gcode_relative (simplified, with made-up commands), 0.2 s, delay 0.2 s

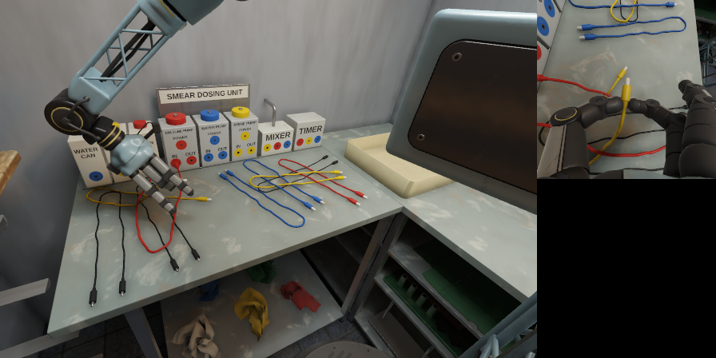R 721 181 898, -24 -56 -79, -96 23 13, 6, tips 0 -17 160, 30 94 176, 0 12 161, -30 105 172. Camera 119 391 1332, 59 -58 -56, -67 -74 7

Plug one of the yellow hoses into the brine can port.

G91 G1 X20.7 Y11.3 Z-0.6 A-0.4 B0.0 C12.9 S0.0
